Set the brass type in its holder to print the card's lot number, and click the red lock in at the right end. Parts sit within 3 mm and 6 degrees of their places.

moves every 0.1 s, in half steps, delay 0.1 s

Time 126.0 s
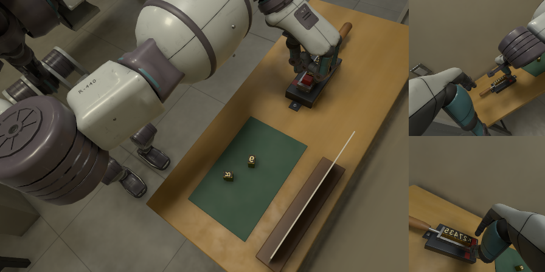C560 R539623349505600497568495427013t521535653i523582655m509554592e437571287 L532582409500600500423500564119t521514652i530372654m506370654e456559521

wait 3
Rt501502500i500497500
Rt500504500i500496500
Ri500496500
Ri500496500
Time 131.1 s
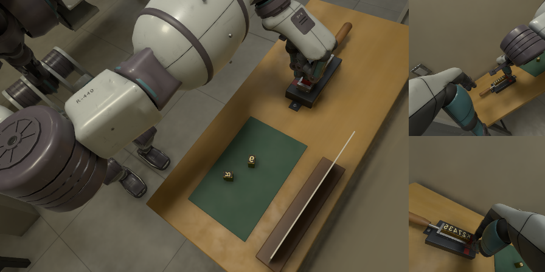C560 R537624349503600500569498427000t521547653i526563654m509555585e436574285 L532582409500600500423500564119t521514652i530372654m506370654e456559521

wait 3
R500528504t500502499
R500520504e500500502
R500512502i500501500
R500502502
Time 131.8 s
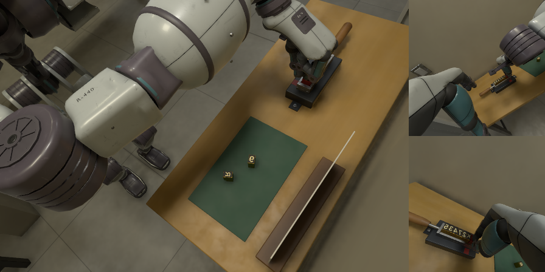C560 R536624349502600500569499427000t521547652i526563654m509555585e436573285 L532582409500600500423500564119t521514652i530372654m506370654e456559521

R500496502
R500492502m500500501
R504492502496500496500t500498500i499504501m500500502
R508496502493500490500t500490501i498513502m500499505
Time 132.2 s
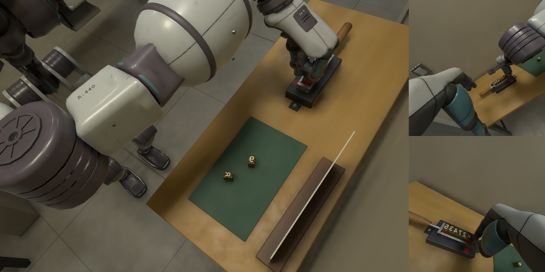C560 R537623349501600500569500427000t520547652i526565655m509555585e437572286 L532582409500600500423500564119t521514652i530372654m506370654e456559521

R510500501t500485501i497518501m500500507
R510502499i498514500m500500506
Ri499507499
Rt501498500
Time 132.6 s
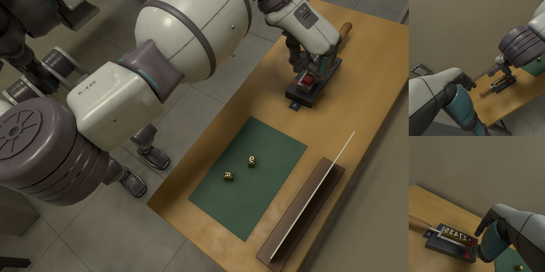C560 R539623349505600498569495428014t520534653i523582656m509554592e437572287 L532582409500600500423500564119t521514652i530372654m506370654e456559521

R500500500t501500500
hold
Rt500501500
R500500500498500500500
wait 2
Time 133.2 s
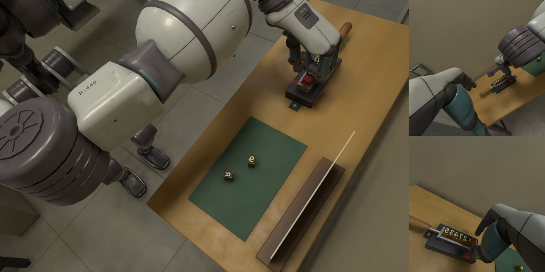C560 R539623349505600498569495428015t521533653i523583655m509554593e437572287 L532582409500600500423500564119t521514652i530372654m506370654e456559521

hold
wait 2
R502510500
R502520500
R500522500
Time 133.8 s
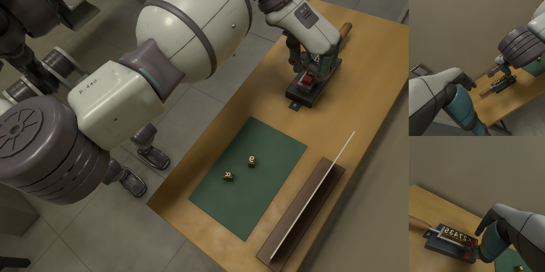C560 R539624349505600497569494428015t521534653i523583655m509554593e437572287 L532582409500600500423500564119t521514652i530372654m506370654e456559521

R500518500e498504496
R500512500
R500506500
R500502500
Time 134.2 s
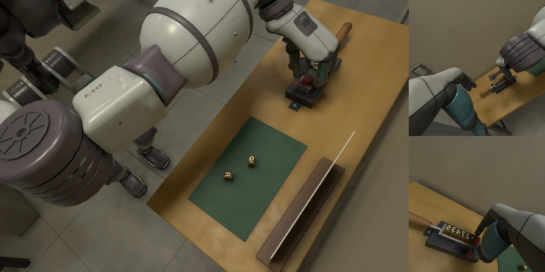C560 R539628349505600497569494428015t521534653i523583655m509554593e437574287 L532582409500600500423500564119t521514652i530372654m506370654e456559521

Rt500501500i500498500
Rt500505500i500495500
Ri500495500
Rt500504500i500495500
Rt500504500i501495500
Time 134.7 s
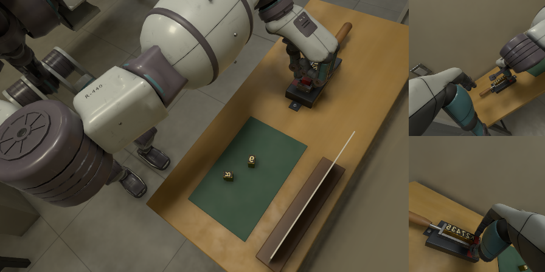C560 R539628349505600497569494428009t521537653i523579655m509554593e437574287 L532582409500600500423500564119t521514652i530372654m506370654e456559521

Rt500504500i500499500
Rt500504500
Rt500501500i500495499m500500499
Rm500500497
Rt500500499i501494499m500500496
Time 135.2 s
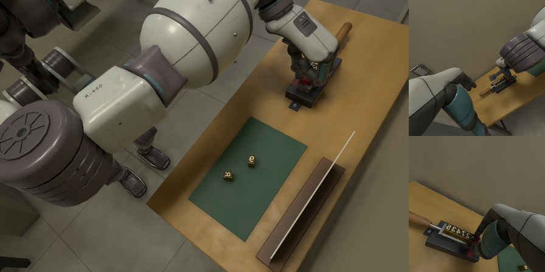C560 R539628349505600497569494428006t521540654i523578656m509554593e437574287 L532582409500600500423500564119t521514652i530372654m506370654e456559521

Rt500501499
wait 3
R500498502
hold
R500496502
hold
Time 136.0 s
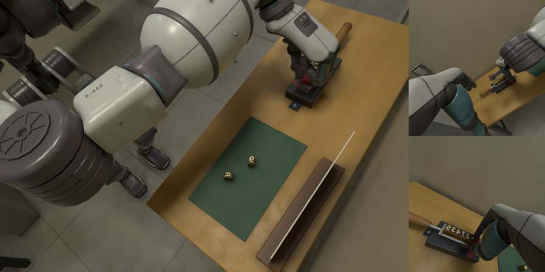C560 R539628349505600497569494428006t521539653i524576656m509554589e437574287 L532582409500600500423500564119t521514652i530372654m506370654e456559521

hold
R498498500
hold
Rt501502500m500500499
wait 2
Rt500501499i500498499
R500500502t499500500i500499500m500500501
Rt500499500i500501500
Rt500499500
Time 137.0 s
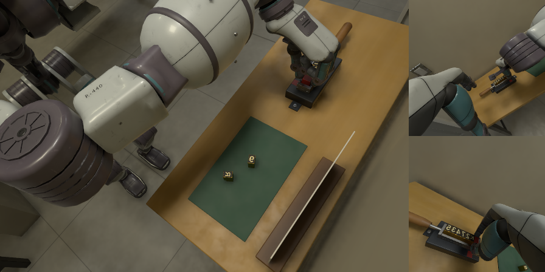C560 R539627349505600497569494428007t521539653i523578656m509555589e437574287 L532582409500600500423500564119t521514652i530372654m506370654e456559521

Rt500498500i500501500
Rt500498500i500501500
Rt500495500i499505499
Ri499505499m500500502
Rt501497500i500503499
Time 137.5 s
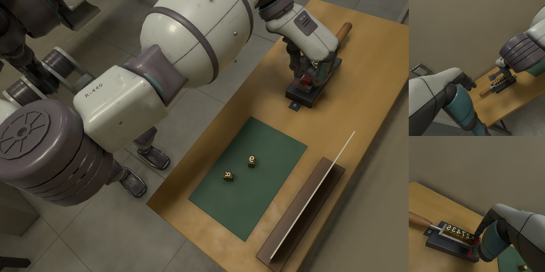C560 R539627350505600497569494428012t521535653i523581655m509555589e438574287 L532582409500600500423500564119t521514652i530372654m506370654e456559521

Rt501500500m500500502
Ri500499500m500500502
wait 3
R498492500t500496500i500503500
R498476500
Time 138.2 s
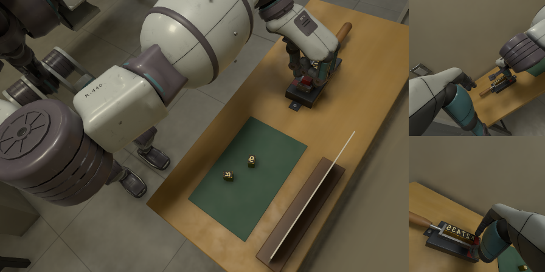C560 R539627349505600497569494428014t522534653i523582655m509554593e438574287 L532582409500600500423500564119t521514652i530372654m506370654e456559521

R483456511t500497500
R460442533e494458502
R439436550e488424507 Le498496500
R427434557e487412513
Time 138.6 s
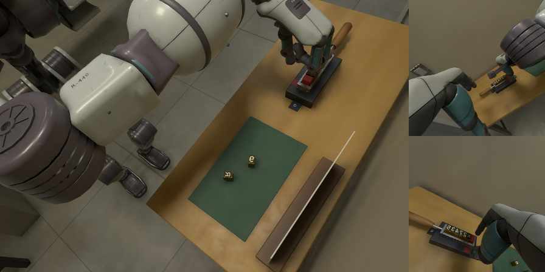C560 R534618354505600497569494428019t521531653i523585655m509555593e437569287 L533582409500600500423500564119t521514652i530372654m506370654e456559521

R435440550e485416515
R456448537e487430517
R477464519e489454509
R490486507
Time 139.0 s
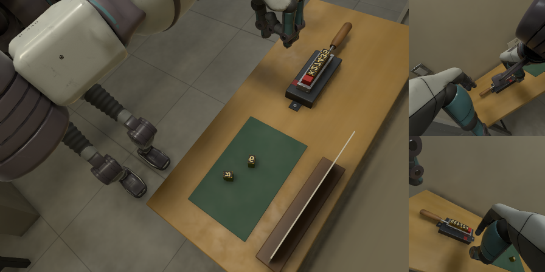C560 R522606363506600497569494428019t521531653i523585655m509555593e434552290 L532582409500600500423500564119t521514652i530372654m506370654e456559521

hold
hold
hold
hold
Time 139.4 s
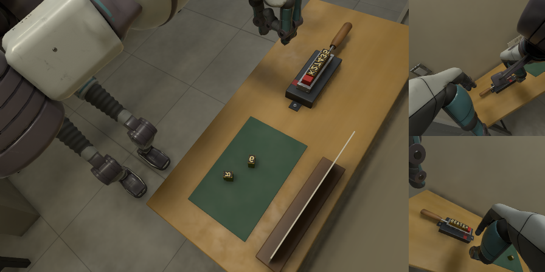C560 R521605363505600497569494428019t521531653i523585655m509555593e433550290 L532582409500600500423500564119t521514652i530372654m506370654e456559521

hold
hold
hold
hold
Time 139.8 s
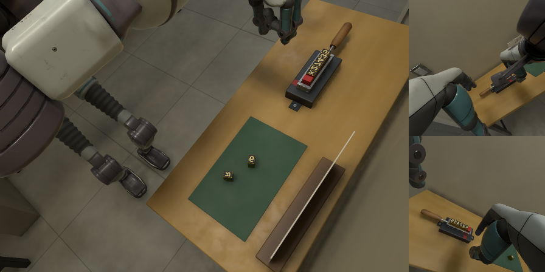C560 R521605363505600497569494428019t521531653i523585655m509555593e433550290 L532582409500600500423500564119t521514652i530372654m506370654e456559521

hold
hold
hold
hold
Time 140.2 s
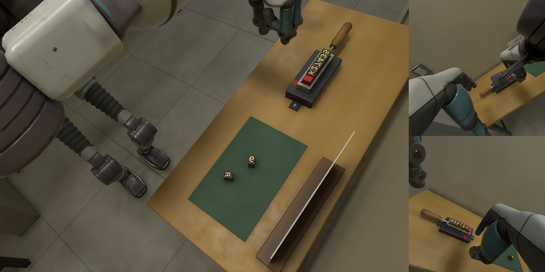C560 R521605363505600497569494428019t521531653i523585655m509555593e433550290 L532582409500600500423500564119t521514652i530372654m506370654e456559521

done
